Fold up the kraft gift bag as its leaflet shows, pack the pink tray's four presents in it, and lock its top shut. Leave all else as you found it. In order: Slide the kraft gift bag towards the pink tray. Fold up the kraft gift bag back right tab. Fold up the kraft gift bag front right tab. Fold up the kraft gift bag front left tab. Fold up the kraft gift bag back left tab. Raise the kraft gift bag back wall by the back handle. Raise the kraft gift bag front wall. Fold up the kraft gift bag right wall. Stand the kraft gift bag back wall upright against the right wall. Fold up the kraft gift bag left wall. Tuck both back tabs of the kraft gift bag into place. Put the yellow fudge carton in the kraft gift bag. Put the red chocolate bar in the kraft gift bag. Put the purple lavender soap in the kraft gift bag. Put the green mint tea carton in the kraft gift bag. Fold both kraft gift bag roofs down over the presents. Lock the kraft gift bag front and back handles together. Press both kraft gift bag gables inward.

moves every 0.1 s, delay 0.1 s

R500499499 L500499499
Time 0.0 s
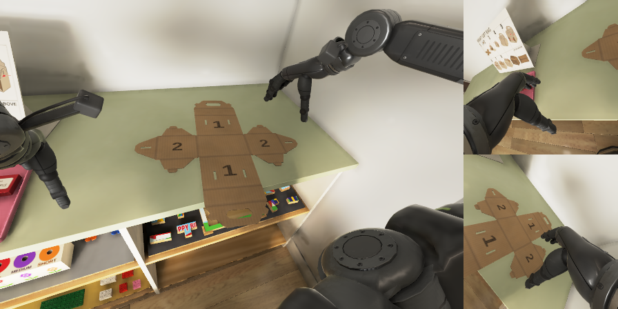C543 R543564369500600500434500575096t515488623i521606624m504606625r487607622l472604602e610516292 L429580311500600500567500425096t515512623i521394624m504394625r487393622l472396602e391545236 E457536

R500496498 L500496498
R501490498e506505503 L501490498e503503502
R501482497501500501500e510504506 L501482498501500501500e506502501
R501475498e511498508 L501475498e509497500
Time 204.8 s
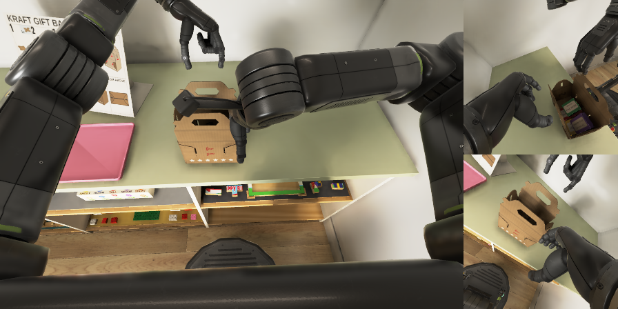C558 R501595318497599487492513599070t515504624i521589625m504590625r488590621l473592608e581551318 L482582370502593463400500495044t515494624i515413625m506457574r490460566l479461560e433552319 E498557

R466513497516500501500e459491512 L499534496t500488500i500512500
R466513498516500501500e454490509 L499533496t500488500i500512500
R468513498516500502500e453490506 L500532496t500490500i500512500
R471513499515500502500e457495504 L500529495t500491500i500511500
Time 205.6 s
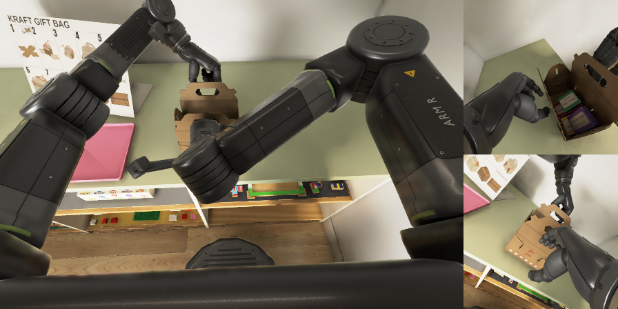C558 R482606320495598520492480598070t515504624i521589625m504589625r488590621l473592608e554548322 L482604366502593463400500495016t515476624i515432626m506457574r490460566l479461560e428566316 E498557

R501499511501500500500 L501499487t500499500i500501500
R501499511 L501499487t501495499i501504499m500500499r500500499l500500499
R500500512 L501500486t501489498i501510497m500500497r500500497l500500497
R501502512 L501502486t502491498i501508498
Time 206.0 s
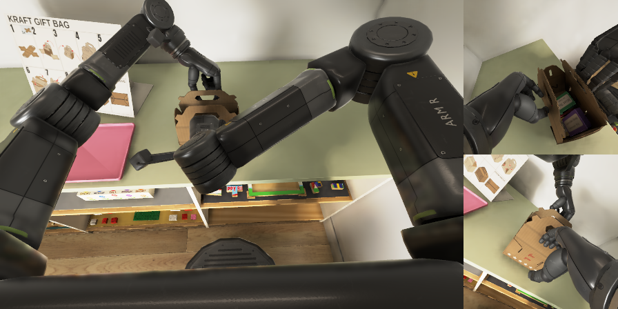C558 R481606326495598521492479597069t515504624i521589625m504587625r488590621l473592608e556548322 L482604361502593463400500495008t514471623i516439624m506456572r490460565l479461558e421570314 E498557

R501504511m500503500 L501504487t501498500i500501500m500500497r500500497l501499497
R501505509m500504500e506508500 L501506488t501500501i500499501m500500497r500500497
R501507509 L501507489t501501501m500500497l500499498
R501508509m500506501 L501508489i500498501m500500497r500499497l500499498
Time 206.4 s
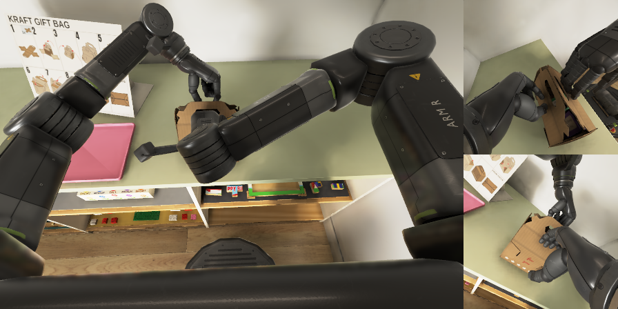C558 R481608330495598521492478597068t515504624i521588625m504586625r488590621l473592608e558550323 L482606357502593463400500495002t514466623i516442624m507456569r490460561l479460555e417573312 E498557

R501510508 L501510490
R501510508i501502500m500507500 L501511491i500497501
R501511506 L500511493i499496501m500500501r499500501l500500501
R501512505i501503500 L500510494t501502501m500500502l500501502
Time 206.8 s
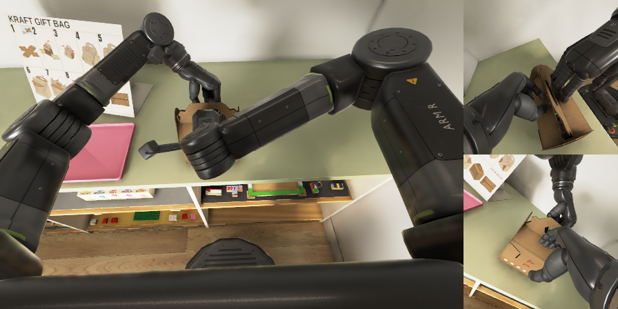C558 R481611333495597522492478597068t515504624i521588625m504587625r488590621l473592608e559552323 L483609354502593463400500495003t514466623i516441624m507456567r490459559l479459554e415576311 E498557

R501511503m499507501 L500510496t501503501i499496501r500500502
R501510502m499508501 L500509497m500500502r500500502l500501502
R501507501 L500507498t501504501m500500502r500500502
Ri500499500 Li500498500m500500502r500500502l501500502
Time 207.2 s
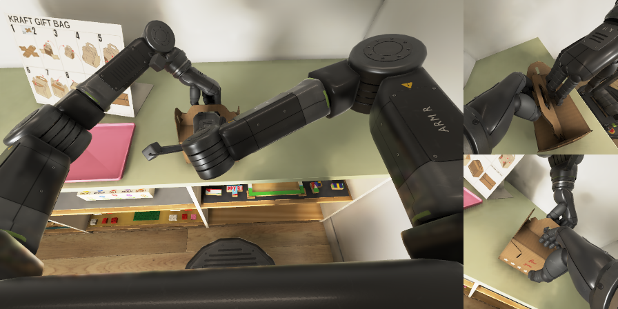C558 R481614334495597522492478597070t515504624i522590625m504589625r488590621l473592608e559554323 L483612353502593463400500495004t514466623i515438625m507456569r490459562l478460556e415577310 E498557

Rm500506501 Lm500500502
Lr500500501
Rm500504501 Ll500500501
Rm500503501 Lm499500501r500500501
Rm500502501
R501497496m500501501 L500496503
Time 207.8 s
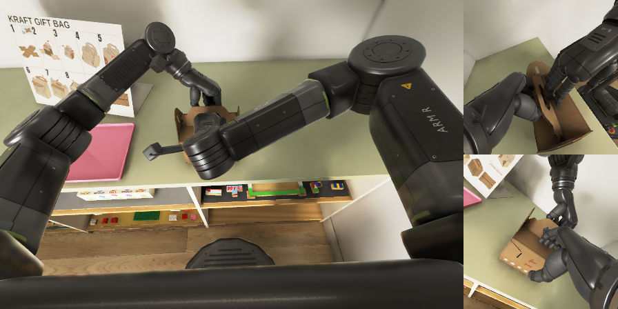C558 R481614334495597522492478597072t515504624i521589625m504592625r488590621l473592608e559554323 L483612353502593463400500495006t514467623i516436625m506456572r490459564l479460558e415578310 E498557

R502488490499499500500 L500487510500499500500m500500501
R502479486m500499501e502487501 L496478515499496499500
R502473485499499500500m500497501e499484500 L491475516498492498500t499504501i499498501m500500502r500501501l500500501
R501468488m500497500e500481500 L485480512497487496500
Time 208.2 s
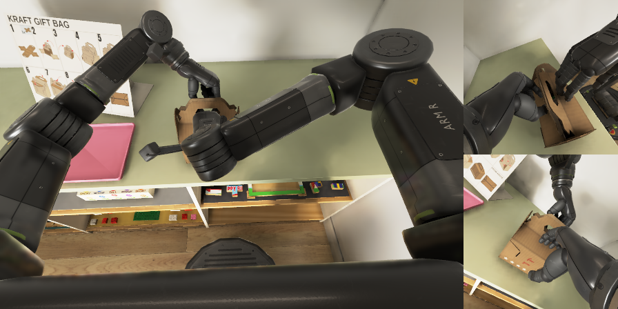C558 R482609330495598521491478597072t515504624i521589625m504593626r488590621l473592608e559552322 L481607357504592462400501492008t515470624i516436625m506457573r490459564l479460558e416575311 E498557

R500470492m500497499e502483500 L483486508497487496500r500500501
R500483497 L489495502498492498500i500501500r500500501
hold
L502500499
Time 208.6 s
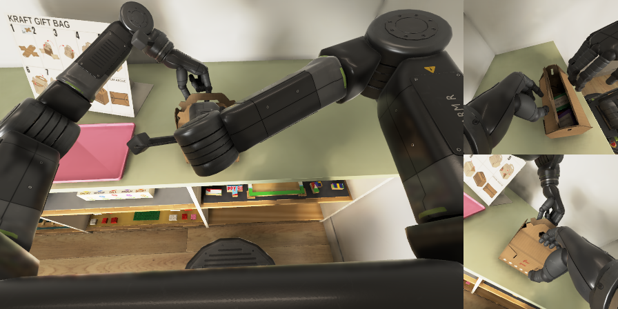C558 R482600328495598521491479597070t515504624i521589625m504590626r488590621l473592608e560546322 L477602360513591460403504478012t515472625i515434626m506457574r490460566l478460559e412573310 E498557

R502499499 L502499499
R502494499 L499498500499497499500
R502487500 L495497501498494498500
R501478504499499500500 L488496502497489496500
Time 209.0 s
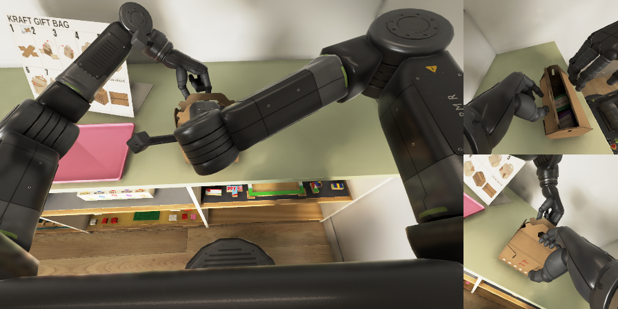C558 R482599328495598521491479597070t515504624i521589625m504589625r488590621l473592608e559546322 L476602360515590459403505475012t515472625i515435626m506457574r490460566l478460559e411574309 E498557

R500471507498499500500 L481495503495484495500
R499473516496499499500 L476494503494481494500
R498481525493499498500e510490498 L475494503494480493500
R498488533491499498500e509492498 L475494502494480493500
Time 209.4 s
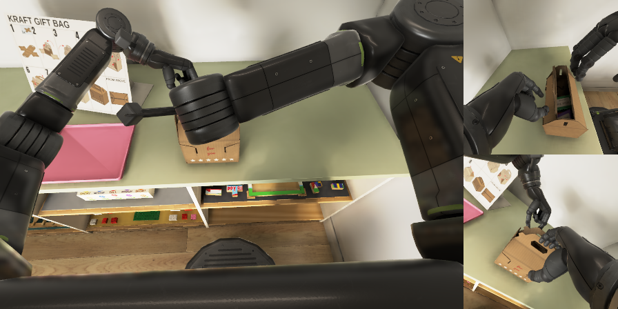C558 R482588334496599515489485598070t515504624i521589625m504589625r488590621l473592608e563540321 L468600362533585459413510451012t515472625i515435626m506457574r490460566l478460559e401577303 E498557

R498491535491498498500 L476494501494480493500
R498494532491498498500 L478495499495480494500
R499499528492498498500 L479497496494480494500
R499507518495499498500 L480498494494480493500
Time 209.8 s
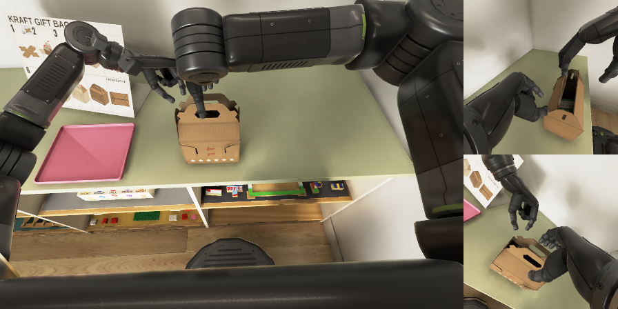C558 R481587347499600502486498599070t515504624i521589625m504589625r488590621l473592608e565539321 L459598363551578464432512428012t515472625i515435626m506457574r490460566l478460559e390580293 E498557

R500514508 L481499491494480493500
R501519501 L482501488495480494500
R502519499 L484502485494480494500e473498464
R502514498 L486503483494480493500
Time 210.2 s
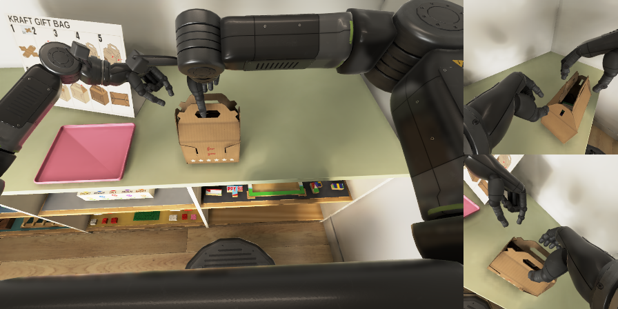C558 R481593350500600500486500599070t515504624i521589625m504589625r488590621l473592608e564542322 L453599360565571474453511413012t515472625i515435626m506457574r490460566l478460559e382582283 E498557

R501506499 L487504482494481493500
R501501499 L487505481494481493500
L487506481494480494500
L488505481494480494500
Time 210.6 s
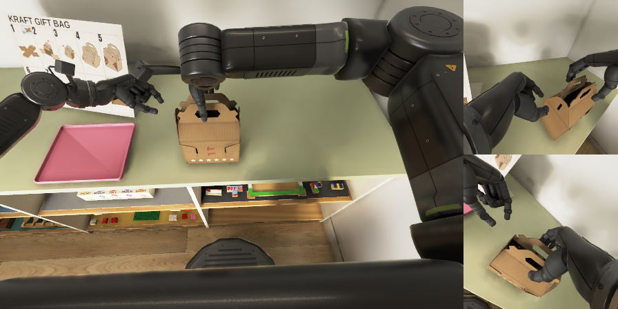C558 R481596350500600500486500599070t515504624i521589625m504589625r488590621l473592608e564545322 L447600354577562487479506402012t515472625i515435626m506457574r490460566l478460559e372579268 E498557

L488505480494480494500
L492503485496486495500
L497501492
hold
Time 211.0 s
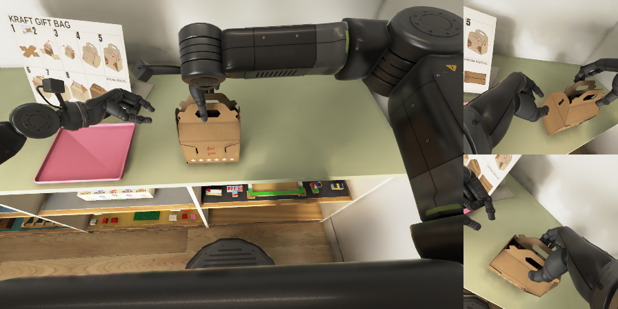C558 R481595350500600500486500599070t515504624i521589625m504589625r488590621l473592608e565545322 L443602348583556503503500400012t515472625i515435626m506457574r490460566l478460559e365571255 E498557

hold
hold
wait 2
R501498498 L503498499
hold
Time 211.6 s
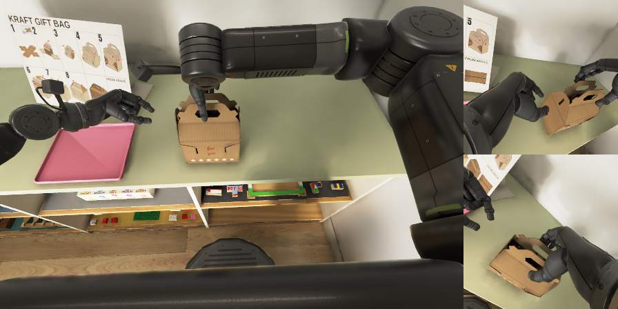C558 R481595350500600500486500599070t515504624i521589625m504589625r488590621l473592608e564545322 L443602348583556502503500400012t515472625i515435626m506457574r490460566l478460559e365571254 E498557

hold
hold
Rt500504500i500496500m500496500r500496500l500494501
Rt500505500i500495500m500495500r500495500l500493501
Ri500495500m500495500r500495500l500493501
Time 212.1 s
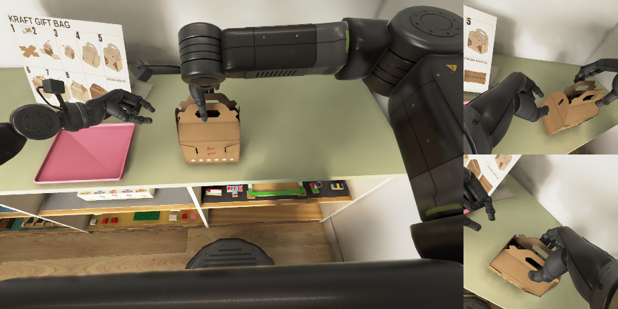C558 R481595350500600500486500599067t515506624i521587625m504588625r488588621l473588609e564545322 L443602348583556502503500400012t515472625i515435626m506457574r490460566l478460559e365571255 E498557

Rt500505500i500495500m500495500r499495500l500495500
Rt500504500i500495500m500495500r499495500l500495500
Rt500504500i500495500m500495500r500495500
Rt500504500i500495500m500495500r500495500l500496500
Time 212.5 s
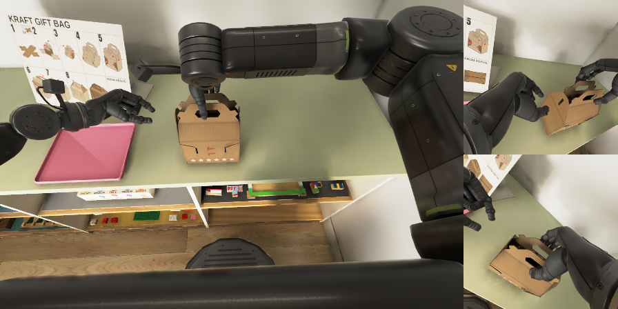C558 R481595350500600500486500599055t515511624i521581625m504581626r487581621l473581609e565545322 L443602348583556502503500400012t515472625i515435626m506457574r490460566l478460559e365571255 E498557

Rt500504500i500495500m500495500r500495500l500496500
Rt500504500i500495500m500495500r500495500l500496500
Rt500504500i500495500m500495500r500495500l500496500
Rt500504500i500495500m500495500r500495500l500496500
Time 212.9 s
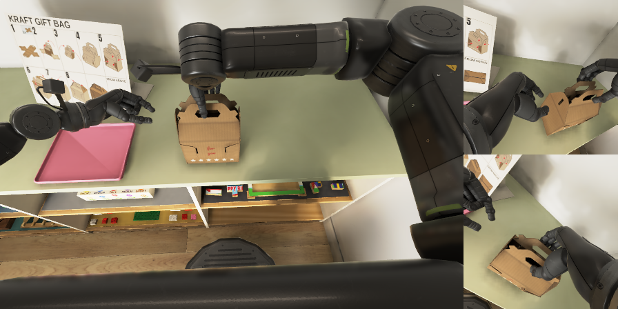C558 R481595350500600500486500599044t515516624i521575625m504575626r487575621l473576609e565545322 L443602348583556502503500400012t515472625i515435626m506457574r490460566l478460559e365571255 E498557

Rt500504500i500495500m500494500r500495500l500495500
Rt500504500i500495500m500494500r500495500l500495500
Rt500505500i500495500m500494500r500495500l500495500
Rt500505500i500494500m500494500r500495500l500495500
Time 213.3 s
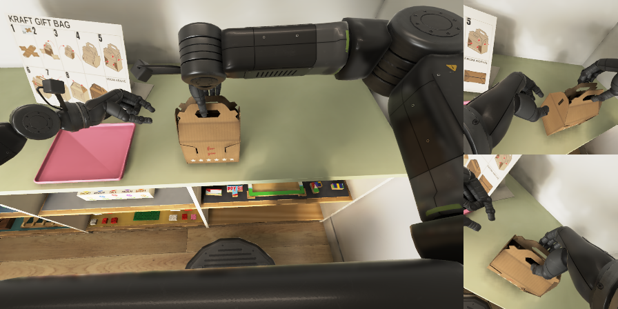C558 R481595350500600500486500599035t515520624i521570626m504569626r487570621l473571609e565545322 L443602348583556502503500400012t515472625i515435626m506457574r490460566l478460559e365571255 E498557

Rt500505500i500494500m500494500r500495500l500495500
Rt499505500i500494500m500494500r500495500l500495500
Rt499505500i500494500m500494500r500495500l500495500
Rt500505500i500494500m500494500r500495500l500495500
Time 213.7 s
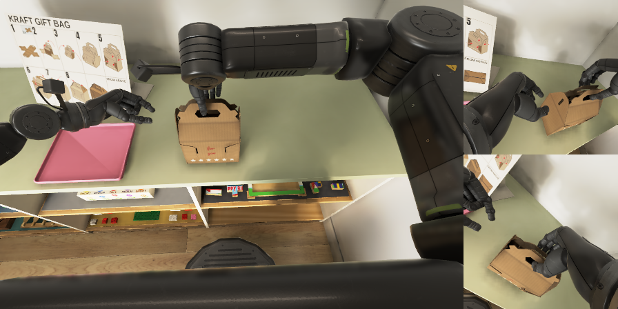C558 R481595350500600500486500599021t515526625i521563626m504561626r487563621l472564609e565545322 L443602348583556502503500400012t515472625i515435626m506457574r490460566l478460559e365571255 E498557

Rt500506500i500493500m500494500r500495500l500495500
Rt500506500i500493500m500494500r500495500l500494500
Rt500506499i499493499m500494499r500495500l500494500
Rt500503499i499497499m500498499r500493500l500493500
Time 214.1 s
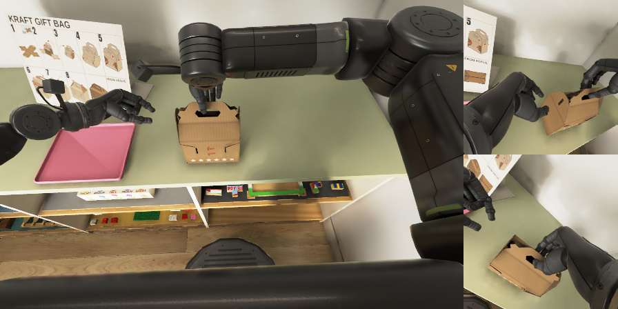C558 R481595350500600500486500599009t515531625i522556627m504555626r487557622l472557609e565545322 L443602348583556502503500400012t515472625i515435626m506457574r490460566l478460559e365571255 E498557

Rt501509497i499495497m500498498r500493500
Rt501514496i500493497m500497498
Rt501516495i500492497m500496498r501498499
Ri499491497m500495498r501497499l501499500 L503499499
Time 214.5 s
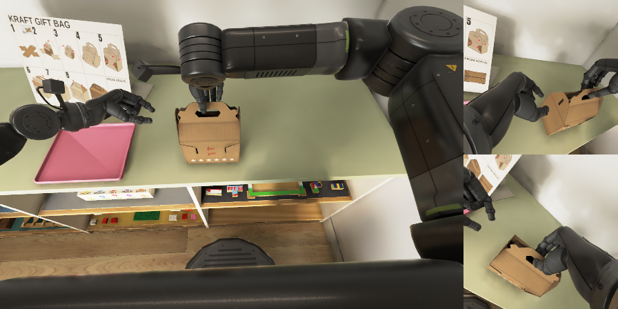C558 R481595350500600500486500599007t515532624i521555626m504554626r487551622l472552609e565545322 L443602348583556502503500400012t515472625i515435626m506457574r490460566l478460559e365571255 E498557

Ri499491497l500498500 L508500499
L512502500
L515502500
R502500499m501496498 L515502500
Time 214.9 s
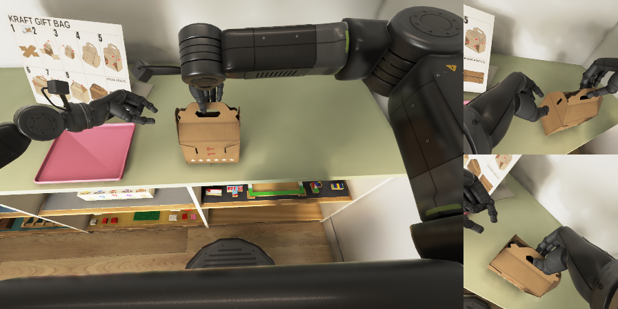C558 R481596349500600500486500599006t515533624i521555626m503553626r488550622l472550609e565545322 L446603348583556502502500400012t515472625i515435626m506457574r490460566l478460559e366573256 E498557

R502505499 L515502499
R501510499 L514503499
R501513498 L514502500
R501514498e500505500 L514503500
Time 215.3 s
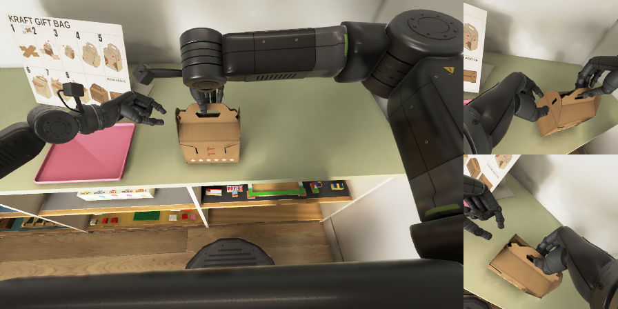C558 R481598350500600500486500599003t515535624i521554625m504552625r488550622l472550609e565547322 L452604348583556502503500400012t515472625i515435626m506457574r490460566l478460559e368575259 E498557

R501515498r500497498e500505500 L514503500
R501514498 L512502500
L508501499
hold
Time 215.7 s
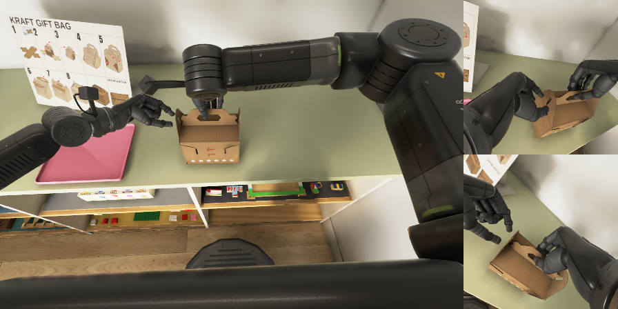C558 R481603350500600500486500599000t515537623i521553625m504551624r487549621l472550609e564548322 L456607349583556502502500400012t515472625i515435626m506457574r490460566l478460559e369578261 E498557

R502502498
hold
L502499500
R501504498 L506498500
R501506498 L512496500500501500500
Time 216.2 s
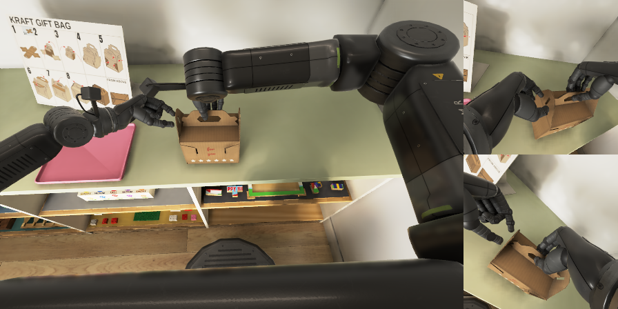C558 R481604350500600500486500599000t515537623i521553625m504551624r487549621l472550609e565549322 L457606349583556502503500400012t515472625i515435626m506457574r490460566l478460559e369578261 E498557

R501507498 L516496500e503504509
R502506499 L515497501500501500500
L513498500
L511499500
